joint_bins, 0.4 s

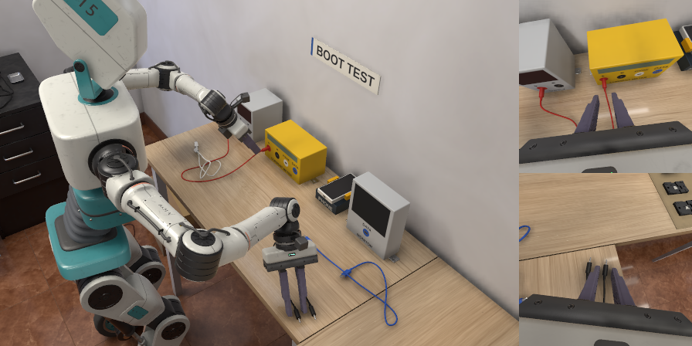R joints 89 79 -107 107 -118 94 134, 361 -548 16, -11 -49 -86, -98 22 0, 27. L joints 73 18 -79 104 -136 98 86, 527 45 76, 52 7 -85, 13 -99 0, 30. Torso joints 332. Base. Camera -68 -1217 1109, 34 69 -63, 90 -44 0

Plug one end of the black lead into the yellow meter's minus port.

128 128 128 128 128 128 128 0 128 128 128 128 128 128 128 60 128 128 128 128
